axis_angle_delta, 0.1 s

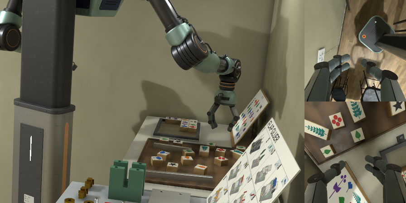R 381 -475 88, 0 0 -100, 1 100 0, 46, tips 0 -32 146, 12 31 146, -12 31 147. L 220 229 119, 0 0 -100, -82 -58 0, 25, tips 0 22 145, 12 -21 146, -12 -21 146. Base. Camera -1356 -1098 560, 86 47 -21, 49 -87 9

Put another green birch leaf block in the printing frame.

right position: -1.5 -6.2 -0.8; rotation: 0.01 0.00 1.00 12.9; gripper: 4.6; thumb: 0.0 0.0 0.0; index: 0.0 -0.1 0.0; middle: 0.0 -0.1 0.0
left position: 0.0 0.0 0.0; gripper: 2.6; thumb: 0.0 0.1 -0.1; index: 0.0 0.0 0.0; middle: 0.0 0.0 0.0
base: 0.0 0.0 0.0
